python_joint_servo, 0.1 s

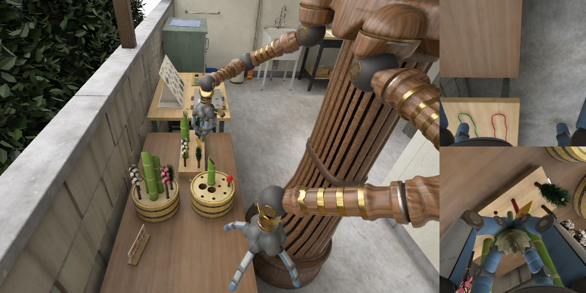R joints 62 58 -102 115 55 -85 46, 583 -203 231, 9 11 -99, 98 15 10, 10, tips 0 -16 175, 12 -1 177, -1 13 175, -14 0 177. L joints 88 92 -127 119 71 -57 80, 428 518 227, 0 0 -100, -73 -69 0, 195, tips 0 136 159, 138 0 162, 0 -138 162, -138 0 162. Torso joints 500. Base. Camera 633 910 1004, -11 -78 -62, -99 10 5
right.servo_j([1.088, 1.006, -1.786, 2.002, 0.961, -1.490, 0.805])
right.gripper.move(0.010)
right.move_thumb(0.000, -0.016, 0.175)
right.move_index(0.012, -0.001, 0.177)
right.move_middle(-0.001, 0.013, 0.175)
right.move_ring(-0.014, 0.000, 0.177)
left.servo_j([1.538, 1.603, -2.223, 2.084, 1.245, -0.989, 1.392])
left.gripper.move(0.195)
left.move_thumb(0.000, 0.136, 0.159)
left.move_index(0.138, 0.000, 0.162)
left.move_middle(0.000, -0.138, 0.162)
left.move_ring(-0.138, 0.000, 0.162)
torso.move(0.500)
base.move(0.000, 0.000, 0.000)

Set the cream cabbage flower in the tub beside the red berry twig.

right.servo_j([1.023, 0.949, -1.783, 2.055, 0.889, -1.548, 1.027])
right.gripper.move(0.000)
right.move_thumb(0.000, -0.011, 0.172)
right.move_index(-0.004, -0.001, 0.168)
right.move_middle(0.000, 0.005, 0.170)
right.move_ring(0.001, 0.000, 0.168)
left.move_index(0.138, 0.001, 0.162)
left.move_ring(-0.137, 0.000, 0.161)
